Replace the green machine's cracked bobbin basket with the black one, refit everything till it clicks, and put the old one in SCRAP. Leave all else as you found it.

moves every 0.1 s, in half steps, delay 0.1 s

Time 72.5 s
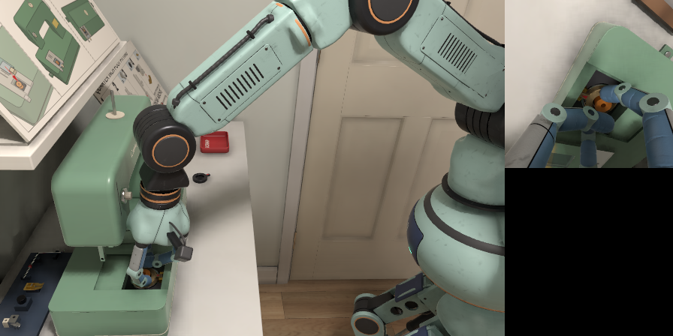C531 R464623374486599499401486494030t500520621i519512645m477513647e542516401

R500502500i507503502
Rt500499502i508503502m498501501
Rt500499502i508503502
Ri508503502
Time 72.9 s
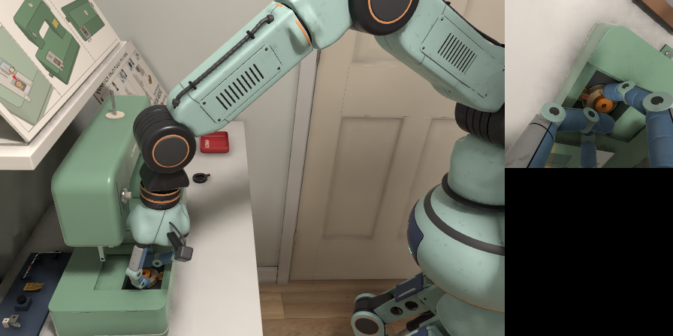C531 R464623374486599499401486494036t500519622i525514646m474514648e542516401

Rt500501499
Rt500501498i501501501
Rt500500498i499500500
Rt500499500i497500500m500501499
Rt500498500i496499500
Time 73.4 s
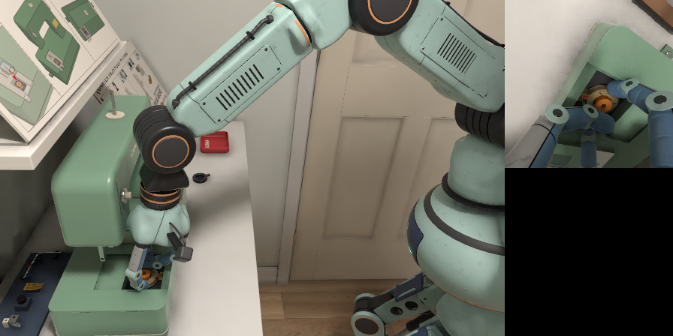C531 R464623374486599499401486494037t500519621i526515647m474514648e542516401

Rt500499500i498499500
Rt500500499i500499500
Rt500501498i502500500
hold
Rt500501498
Rt500501498
hold
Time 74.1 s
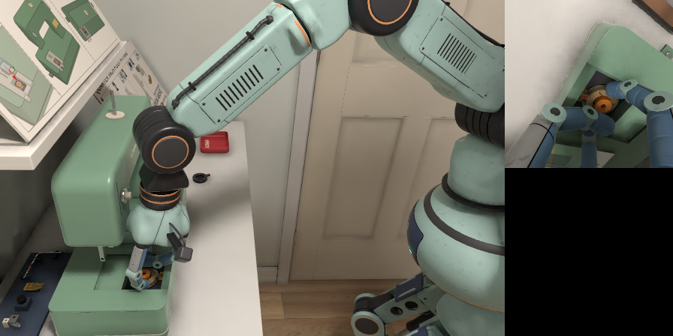C531 R464623374486599499401486494037t500520617i526515647m474515647e542517401

hold
Rt500500501i495497500m504497500
Rt500500502
Rm504497500
Rt500499503i497498500m504498500
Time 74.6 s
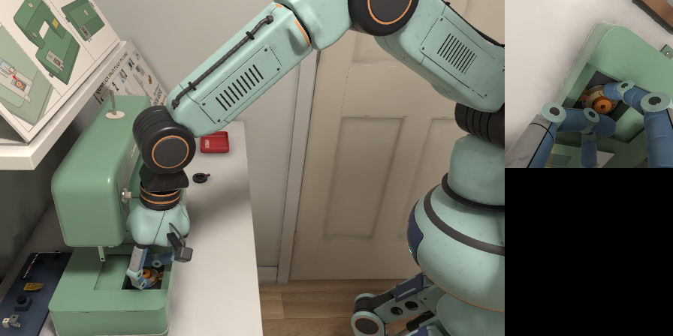C531 R464623374486599499401486494032t500520619i522513647m477513647e542516401

Rt500499503i496498499m505498499
Rt500499504i494497498m506498499
Ri492497497m507498498
Rt500500499i491498497m508499498
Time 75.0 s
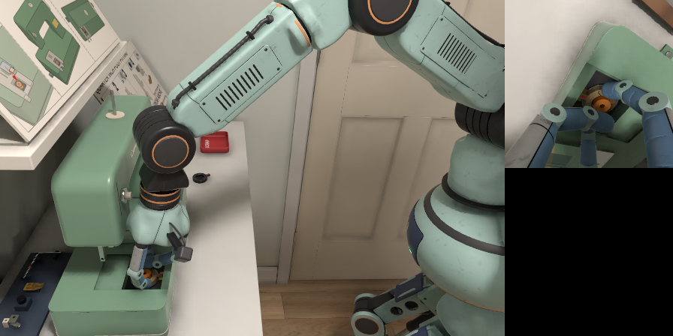C531 R464623374486599499401486494030t500519623i522511647m478512647e542516401

Ri491499497m509499497
Ri490500497m510500497
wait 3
R498500500
hold
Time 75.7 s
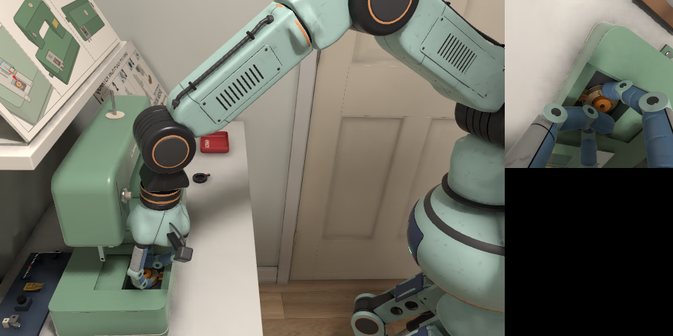C531 R464623374486599499401486494031t500519621i522512647m478512647e542517401

R500498500
hold
R500496500
hold
